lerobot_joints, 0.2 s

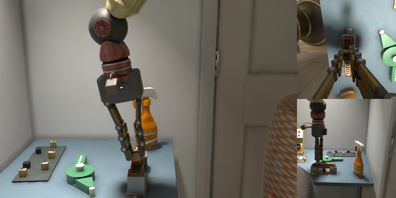R joints 24 0 68 75 -3 47 81, 447 -193 95, -18 4 -98, 96 -22 -18, 15. Torso joints 127. Base. Camera 542 492 381, -18 -95 -24, -98 19 -1
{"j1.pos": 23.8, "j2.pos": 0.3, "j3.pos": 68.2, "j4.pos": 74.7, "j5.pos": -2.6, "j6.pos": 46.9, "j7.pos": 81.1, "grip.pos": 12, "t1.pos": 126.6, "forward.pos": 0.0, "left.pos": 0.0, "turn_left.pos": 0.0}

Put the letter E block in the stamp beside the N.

{"j1.pos": 23.7, "j2.pos": 1.1, "j3.pos": 68.6, "j4.pos": 74.3, "j5.pos": -2.6, "j6.pos": 46.0, "j7.pos": 81.2, "grip.pos": 0, "t1.pos": 126.6, "forward.pos": 0.0, "left.pos": 0.0, "turn_left.pos": 0.0}
